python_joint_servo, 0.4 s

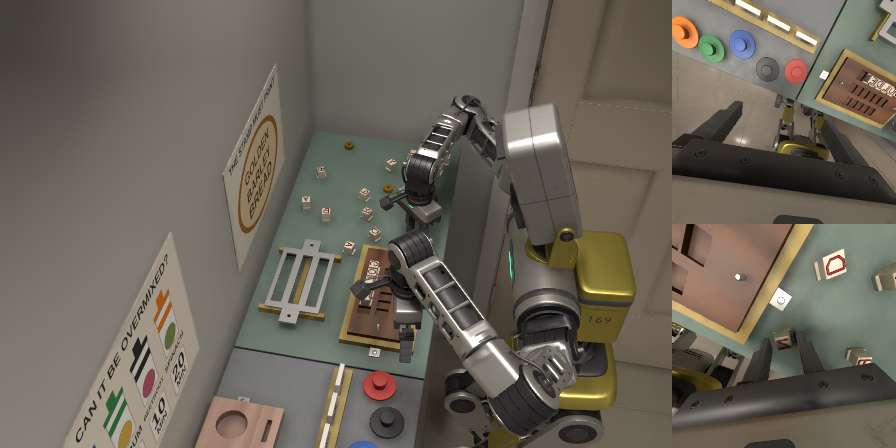R joints 93 64 -79 135 100 -99 32, 305 -217 34, 0 0 -100, 65 -76 0, 35. L joints 155 50 -117 106 -45 104 -124, 325 229 242, 0 0 -100, 7 -100 0, 110. Torso joints 368. Base. Camera 345 1084 1382, 8 -70 -71, -99 -10 -2
right.servo_j([1.622, 1.113, -1.384, 2.357, 1.751, -1.721, 0.556])
right.gripper.move(0.035)
left.servo_j([2.706, 0.869, -2.044, 1.857, -0.793, 1.817, -2.163])
left.gripper.move(0.110)
torso.move(0.368)
base.move(0.000, 0.000, 0.000)

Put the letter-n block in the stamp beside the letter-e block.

right.servo_j([1.599, 1.118, -1.398, 2.364, 1.720, -1.704, 0.553])
right.gripper.move(0.000)
base.move(0.000, 0.000, -0.001)
